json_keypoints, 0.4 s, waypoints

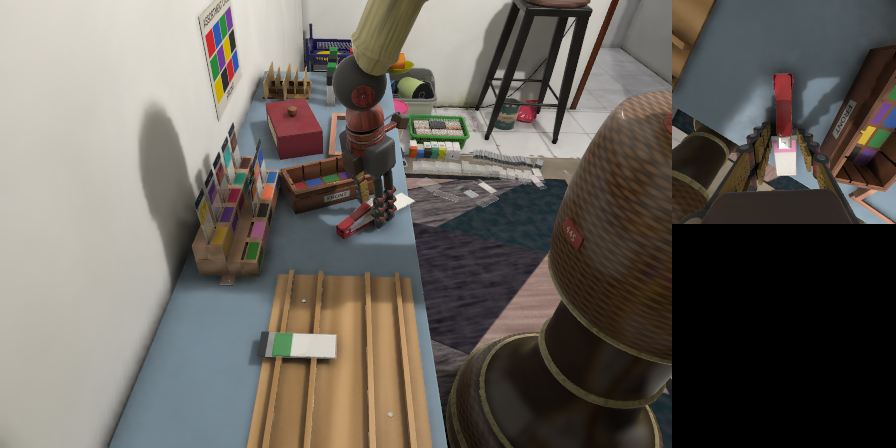R 527 -126 20, -16 -12 -98, 65 -76 -1, 41. Camera 611 536 553, -1 -76 -65, -100 1 0
{"arm": {"points": [546.1, -111.2, 138.1, 507.7, -102.7, 20.8, 547.2, -148.7, 20.2]}}

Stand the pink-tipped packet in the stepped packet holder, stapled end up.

{"arm": {"points": [537.6, -118.0, 143.0, 500.5, -110.6, 25.3, 538.9, -155.3, 25.2]}}
